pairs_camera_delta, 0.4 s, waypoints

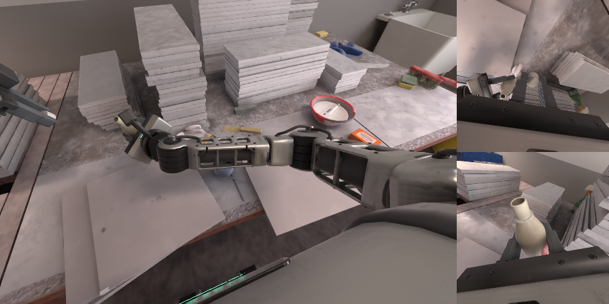R -262 -66 480, -73 -35 59, 50 -86 10, 41. L -380 -75 358, 6 29 96, -65 -72 26, 21. Base. Head -21 52. Camera 1311, 0 -62 -78

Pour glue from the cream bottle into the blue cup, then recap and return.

R: position x=+123 y=-13 z=+9 rotation rx=+3.6 ry=+9.2 rz=+4.2 grip=-7 | L: position x=+0 y=+0 z=+0 rotation rx=+0.0 ry=-0.1 rz=+0.0 grip=-21 | base forward=+0 left=+0 turn_left=+0.0
